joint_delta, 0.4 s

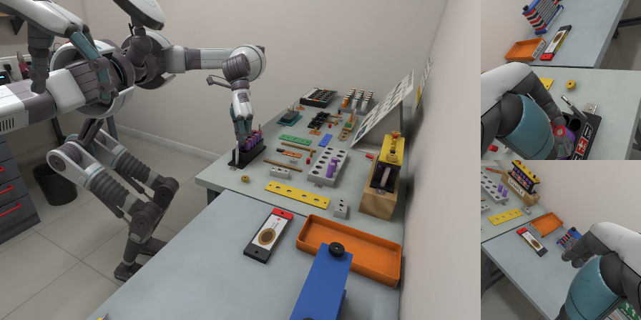R joints 147 112 -54 126 -72 102 -162, 341 -542 1161, 1 0 -100, 100 1 1, 119, tips 21 -14 152, 30 130 154, 6 130 155. L joints 125 35 -85 129 69 -64 38, 567 -93 883, 2 0 -100, -51 86 -1, 5, tips 22 -40 153, 24 -75 155, 9 -56 79. Torso joints 270. Base. Camera 733 -971 1296, -16 86 -49, 98 20 2

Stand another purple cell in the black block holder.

Rt500500500i500500500 L500500500500500500500501t500501500i500499500m500500500 B500500500
